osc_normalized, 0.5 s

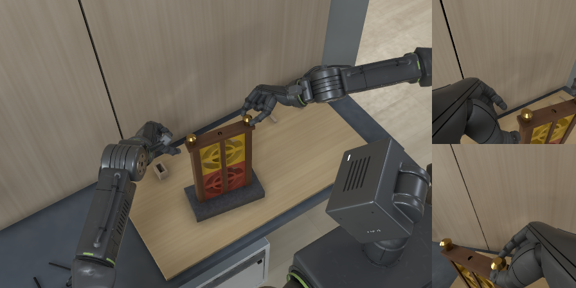R 504 -20 319, -2 77 -63, 100 1 -2, 11, tips 12 22 104, 13 54 106, 6 37 61, -8 34 54, -18 33 48. L 511 176 357, -6 -62 -78, -99 12 -2, 23, tips 12 -15 104, 13 -64 106, 5 -36 62, -8 -34 55, -18 -33 49. Base. Camera -170 422 1304, 53 -27 -80, -52 -85 -5

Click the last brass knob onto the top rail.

[0.000, 0.000, 0.002, 0.000, 0.000, 0.000, 1.00, 0.000, -0.011, 0.003, -0.004, 0.006, 0.002, 0.000, 0.001, -0.007, 0.000, 0.006, -0.007, 0.003, 0.000, -0.006, 0.004, 0.057, 0.071, 0.000, 0.000, 0.000, 0.31, 0.000, 0.029, 0.000, 0.001, -0.027, -0.006, 0.000, 0.000, 0.000, 0.000, 0.000, 0.000, 0.000, 0.000, 0.000, 0.000, 0.000, 0.000]
